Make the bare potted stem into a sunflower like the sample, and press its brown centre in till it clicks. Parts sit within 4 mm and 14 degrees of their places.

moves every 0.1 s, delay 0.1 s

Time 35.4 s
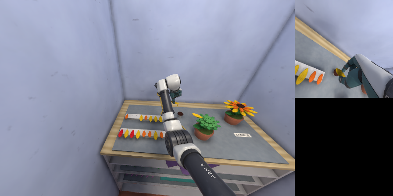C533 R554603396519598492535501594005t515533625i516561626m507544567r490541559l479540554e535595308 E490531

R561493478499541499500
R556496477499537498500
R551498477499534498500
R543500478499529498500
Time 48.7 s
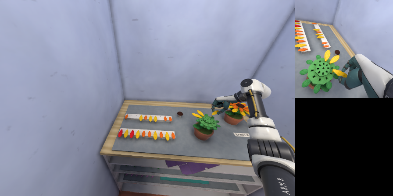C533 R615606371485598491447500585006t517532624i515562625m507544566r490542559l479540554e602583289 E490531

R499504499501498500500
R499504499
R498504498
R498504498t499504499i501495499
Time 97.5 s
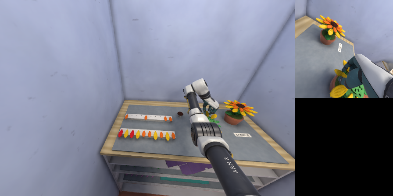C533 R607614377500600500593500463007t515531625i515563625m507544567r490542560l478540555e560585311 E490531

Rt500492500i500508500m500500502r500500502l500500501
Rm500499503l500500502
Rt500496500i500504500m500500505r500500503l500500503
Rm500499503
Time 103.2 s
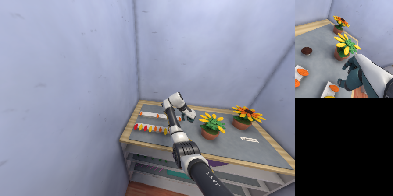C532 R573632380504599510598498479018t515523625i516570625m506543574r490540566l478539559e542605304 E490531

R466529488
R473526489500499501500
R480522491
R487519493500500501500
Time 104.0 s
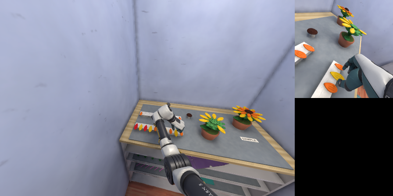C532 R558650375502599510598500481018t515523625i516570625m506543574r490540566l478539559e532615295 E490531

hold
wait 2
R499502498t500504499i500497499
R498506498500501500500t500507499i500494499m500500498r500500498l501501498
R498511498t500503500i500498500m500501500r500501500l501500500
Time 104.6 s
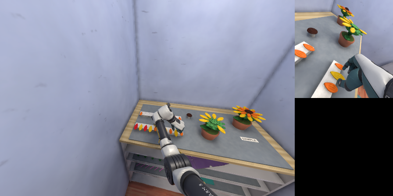C532 R558651375502599510598500481016t515525624i516569625m506543574r490540566l478539559e532615295 E490531

R498511499500501500500t500504499i500496499m500501498r500501498l501500499
R499511498t500497501i499502501m500500502r500500501l500500501
R499508499l500500501
R500506499m500500502
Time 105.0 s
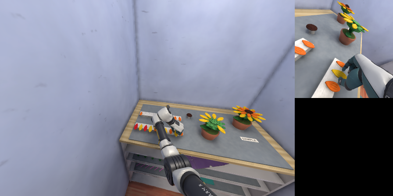C532 R558656375502599510598500480013t515528624i515568625m506543573r490540565l479539559e532615295 E490531

R500503499
hold
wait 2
Rt500507500i500493500
hold
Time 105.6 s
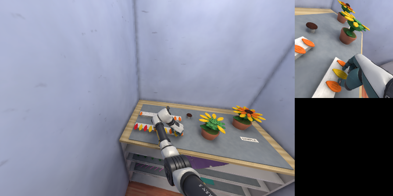C532 R558658375502599510598500480016t515526625i515569626m506543574r490540566l479539559e532615295 E490531

Rt500507500i501493500
Rt500502499i500496499
Rt500507498i501492498m500500498r500500499l500500499
Rm500500497r500500497l500500497
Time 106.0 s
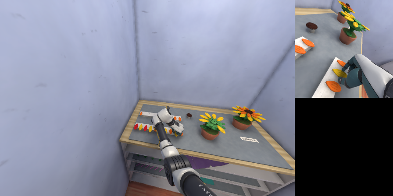C532 R558658375502599510598500480009t515530625i515565626m506543574r490540566l479539559e532615295 E490531

Rt501508498i501492498m500500497
Rm500500497r500500497
R499496499m500500497r500500497l501501498
R499492499m500500497l501501498
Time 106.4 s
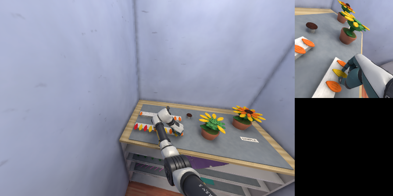C532 R558658375502599510598500480008t515531625i515563626m506544571r490540563l479539557e532615295 E490531

R499488499
R499484499m500500497r500501498l500501498
R499482499
R499481499
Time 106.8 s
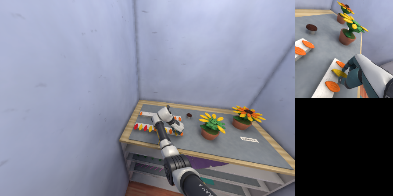C532 R558654375502599510598500480007t515531624i515563626m506544568r490540560l479540554e532615295 E490531

R500481499
R503478499500499500500
R510474499500496500500
R518469499501493499500
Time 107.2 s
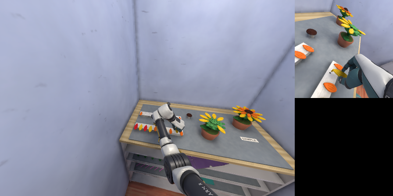C532 R558647375502599510598500480007t515531624i515562626m506544566r490541559l479541553e532614296 E490531

R528464498501490499500
R537459497500486500500
R548456496500483500500
R556456494499480500500
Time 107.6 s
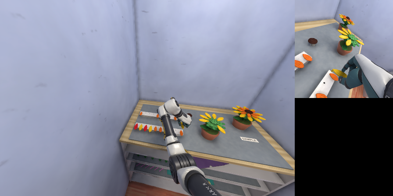C532 R568634375501599511600500493006t515532624i515562626m506544566r490541559l479541553e540615296 E490531

R561460492498478499500
R564464491498476499500
R566469490497476499500
R567475488496476498500
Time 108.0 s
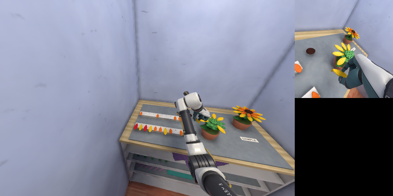C532 R591619372498600509598500522006t515532624i515562626m506544566r490541559l479541553e561614295 E490531

R564482487496477498500
R560490486496478498500
R552496487496481498500
R544502488496484497500
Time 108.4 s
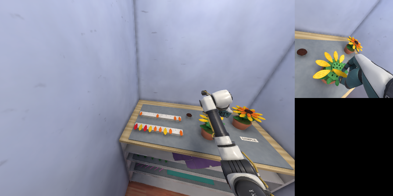C532 R617613368499600503586500551006t515532624i515562626m506544566r490541559l479541553e589607285 E490531

R533507490497488497500
R524512492498491498500
R515513494499494499500
R507511497
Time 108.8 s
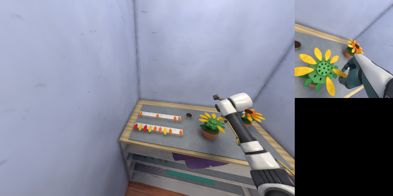C532 R632615364502600498575500566006t515532624i515562626m506544566r490541559l479541553e604600275 E490531

R501506498
R499502499
hold
hold
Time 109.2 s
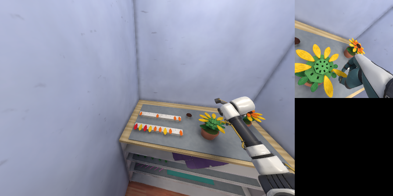C532 R634619363502600497573500568006t515532624i515562626m506544566r490541559l479541553e606600272 E490531

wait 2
R499499499
R499502498500501500500
R499504498
R499505498500501500500
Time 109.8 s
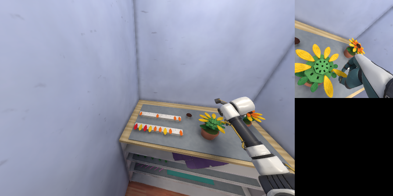C532 R634620363502600497574500568006t515532624i515562626m506544566r490541559l479541553e606600272 E490531

R499504499
R499504499
R499504500
R499504499
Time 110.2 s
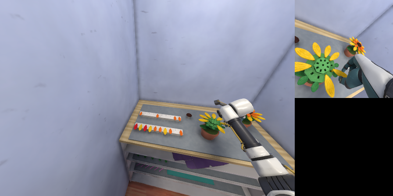C532 R634622363502600497574500567006t515532624i515562626m506544566r490541559l479541553e606601271 E490531

R499504499
R499504499
R499505499
R498504499
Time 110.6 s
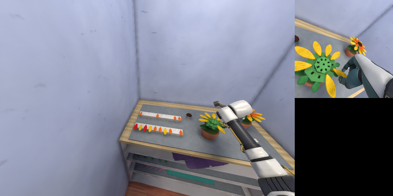C532 R634624363502600497574500567006t515532624i515562626m506544566r490541559l479541553e606602271 E490531

R498504499
R499504500
R499503500
R499501499
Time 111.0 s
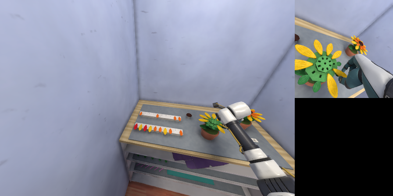C532 R634627363502600497574500567006t515532624i515562626m506544566r490541559l479541553e605603270 E490531

hold
hold
hold
Rt500504499i500496499
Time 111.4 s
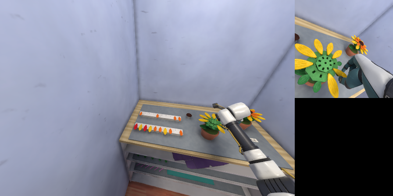C532 R634628363502600497574500567006t515532624i515562626m506544566r490541559l479541553e605603270 E490531

Rt500501500i500499500
Rt500498500i500502500
Rt500496500i500504500
Rt500493500i500507500m500500501r500500501l500500501
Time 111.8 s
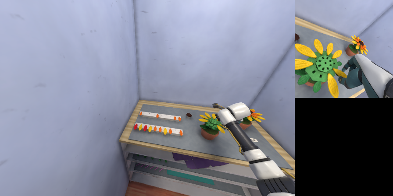C532 R634628363502600497574500567008t515530624i515563626m506544566r490541559l479541553e605603270 E490531

Rt500493500i500507500m500499503r500500502l500499502
Rt500496500i500504500m500500505r500500504l500499504
Rm500500505l500499504
Rm500500505r499500503l500499504
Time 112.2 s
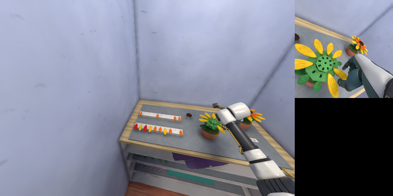C532 R634628363502600497574500567018t515524624i515570626m506543570r490541562l479540556e605603270 E490531

Rm500500502
R499497499m500500502r500500502
R499493499
R498487500500501500500
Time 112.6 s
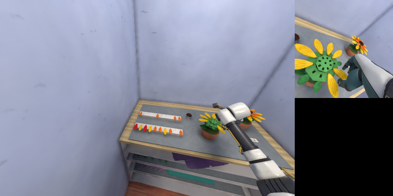C532 R634627363502600497574500567018t515524624i515570626m506543573r490541565l478539559e605603270 E490531

R493480501501502500500r500499501
R485476502501504499500
R470479504502508499500
R455485508503511500500
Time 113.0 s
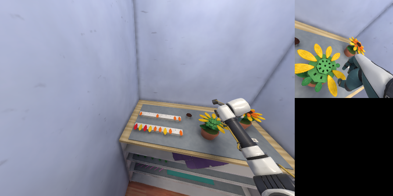C532 R630620364503600498577499564018t515524624i515570626m506543574r490540566l478539559e604602273 E490531

R442493511503515500500
R435499512503517500500
R429505512503519500500
R428510511504519500500
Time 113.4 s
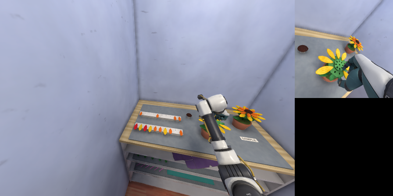C532 R608618368502600503588497547018t515524624i515570626m506543574r490540566l478539559e584612285 E490531

R428513511504519501500
R431516510503519501500
R431519510503519501500
R432523509503519501500
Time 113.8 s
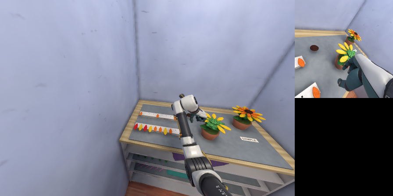C532 R581624373503600507597496522018t515524624i515570626m506543574r490540566l478539559e554617294 E490531

R434525509504518501500
R438527508503517501500
R444527506503515502500
R451526505503514502500
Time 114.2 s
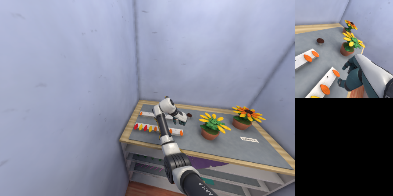C532 R556635377504599510600497498018t515524624i515570626m506543574r490540566l478539559e532614296 E490531

R460524504503511502500
R467523503502509501500
R476520501502506501500
R483517500501505501500
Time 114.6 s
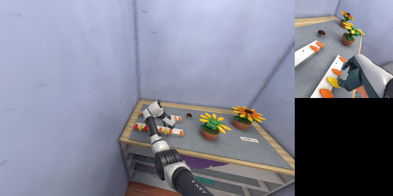C532 R541645379504599513599499483018t515524624i515570626m506543574r490540566l478539559e522609297 E490531

R491512500
R496508500
hold
R500500499
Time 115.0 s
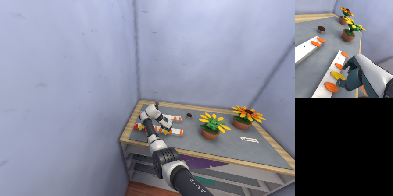C532 R538650379503599513598499480018t515524624i515570626m506543574r490540566l478539559e520608298 E490531

hold
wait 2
R499502498501500500500t500502499i500497499
R499506498t500506499i500493499m500500498r500501498l501500498
R499510498501501500500t500503499i500496499m500501500r500501500l501500500
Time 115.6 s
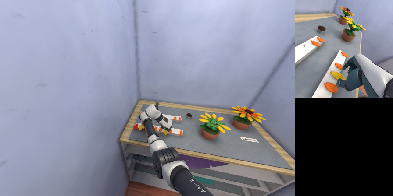C532 R538650379503599513598500480018t515524624i515570626m506543574r490540566l478539559e521608298 E490531

R500511498t500504499i500495499m500500498r500501498l501500498
R500510498500501500500t500497501i500503501m500500502r500500501l500500501
R499508499t500497501
R499505499
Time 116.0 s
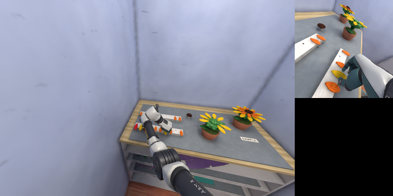C532 R538656379503599514598500479011t515528623i516565625m506543573r490541565l479539558e521609297 E490531

R499503499
hold
R499499499
hold
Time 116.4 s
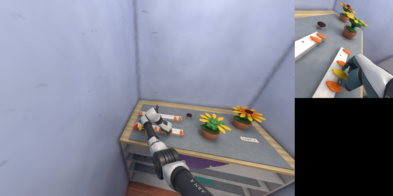C532 R538658379503599514598500479015t515525624i516568626m506543575r490540566l479539559e521608297 E490531

hold
Rt500505500i500494499
hold
Rt500505500i500494500
Rt500500499i499500500
Rt500504499i500496499m500500498r500500499l500500499
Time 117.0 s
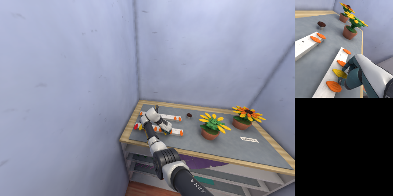C532 R538658379503599514598500479010t515529624i516564626m506543575r490540566l479539559e521608297 E490531

Rt500505499i500495498m500500497r500500497l500500497
Rt500506499l501500497
Ri501495499m500500497r500500497
R500496498m500500497r500500497l501501498
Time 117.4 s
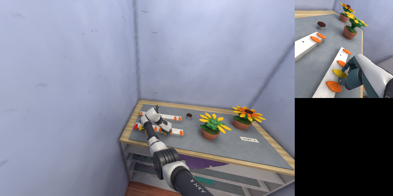C532 R538658379503599514598500479009t515530624i515563625m507543572r490540564l479539557e521608297 E490531

R500492498m500500497
R499488499m500500497r500501498l500501498
R499485499
R499482499
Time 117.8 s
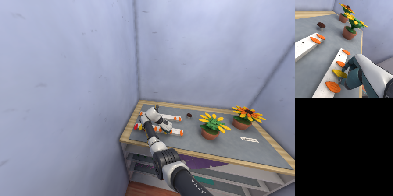C532 R538656379503599514598500479008t515530624i516563625m507544569r490541561l479540555e521608297 E490531

R499481499m500501498r499501498
R501480499500499500500
R504478499500498500500
R513475499500495500500
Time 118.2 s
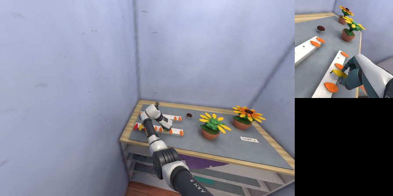C532 R538649379503599514598500480008t515530624i516562625m507544566r490542559l479540554e520608297 E490531

R523471500499491500500
R537467501499486500500
R548464501498481500500
R558463500498476501500
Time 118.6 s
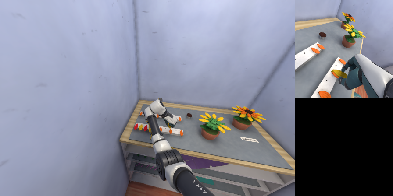C532 R544641379501599514599500488008t515530624i516562625m507545566r490542559l479540554e525610297 E490531

R564463499498473500500
R569464499498470499500
R570468498498469499500
R571471497497468499500
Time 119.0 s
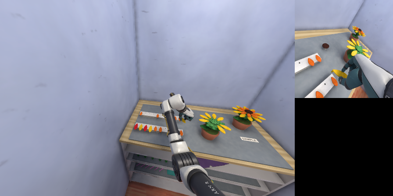C532 R571625380496599510597501526008t515531624i516562625m507545566r490542559l479540554e544614297 E490531

R572475495497468498500
R574478494498466497500
R573482492498466498500
R570487491498466498500
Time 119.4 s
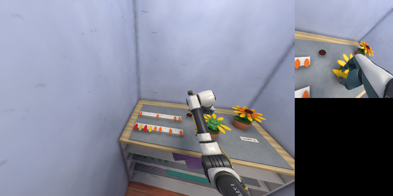C532 R599616378495600504576501564008t515531624i516562625m507545566r490542559l479540554e575611292 E490531

R566492491499468498500
R558498491500472498500
R550501491500476498500
R539506492500480498500t501505499i500496499
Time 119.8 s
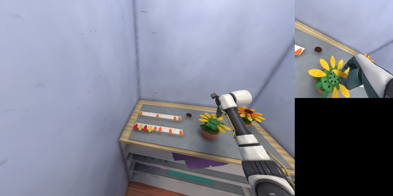C532 R625613375498600500542501591008t515531624i516562625m507545566r490542559l479540554e601598281 E490531

R529510493501485498500
R518512495501490499500
R509511496
R502507498
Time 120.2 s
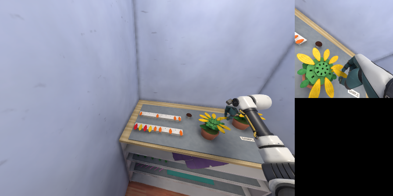C532 R638617373500600500521500598007t515531624i515562625m507545566r490542559l479540554e608591276 E490531

R499503499
hold
hold
hold
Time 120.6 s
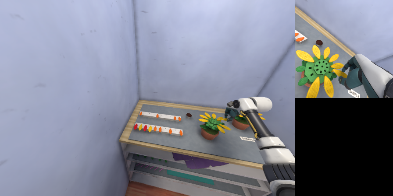C532 R639619373500600500520500598007t515531624i515562625m507545566r490542559l479540554e609592276 E490531

hold
R499499498
R499502498
R499504498
R498504499
R498504499
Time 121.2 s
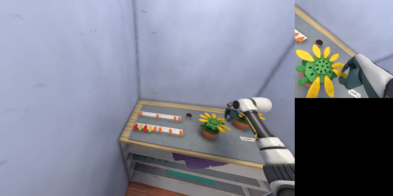C532 R639620373500600500520500598007t515531624i515562625m507545566r490542559l479540554e609592275 E490531

R499505498i501495498
R499505498
R499504498
R499504499
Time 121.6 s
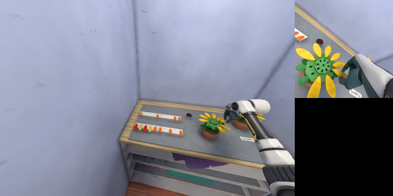C532 R639623372500600500520500598007t515531624i516562625m507545566r490542559l479540554e609593275 E490531

R499504499
R498504499
R498504499
R498504499
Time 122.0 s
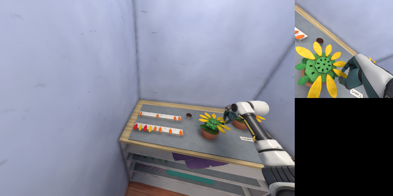C532 R639625373500600500520500598007t515531624i516562624m507545566r490542559l479540554e608594275 E490531

R499504499
R499502499
hold
R498499498
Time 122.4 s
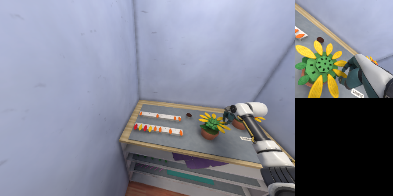C532 R639627373500600500520500598007t515531624i516561624m507545566r490542559l479540554e608595275 E490531

hold
hold
hold
hold
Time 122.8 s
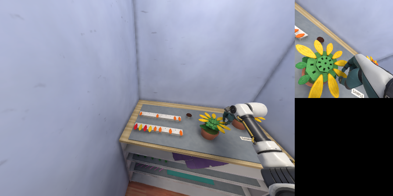C532 R639628373500600500520500598007t515531624i516562624m507545566r490542559l479540554e608595274 E490531

hold
R498497499
hold
hold
hold
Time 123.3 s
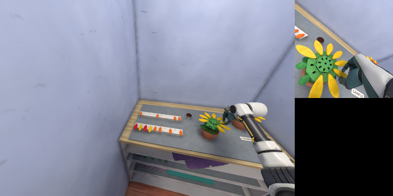C532 R638627373500600500520500598007t515531624i516562624m507545566r490542559l479540554e608595274 E490531

Rt500503500i500497500
Rt500501500i500499500
R498499499t500499500i500501500
Rt500497500i500503500
Rt500495500i500505500
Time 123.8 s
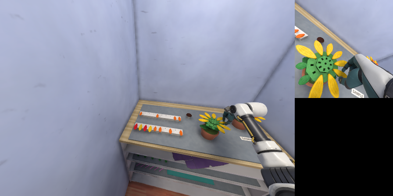C532 R638627373500600500520500598008t515531624i515562625m507545566r490542559l479540554e608595274 E490531

Ri500504500
Rt500496500m500500502r500499501l500500501
Ri500502500r500498503l500499502
Ri500502500r500498503l500499504
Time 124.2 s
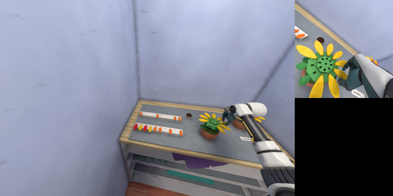C532 R638628373500600500520500598015t515526624i516567625m507545566r490542559l479540554e608595274 E490531

Rm500500502r500498503l500499504
R499497499t500499500i499501500m499500505r500500502
R499493499m499500505r500500502
R498487499500499500500m500499504r500500502l501500501
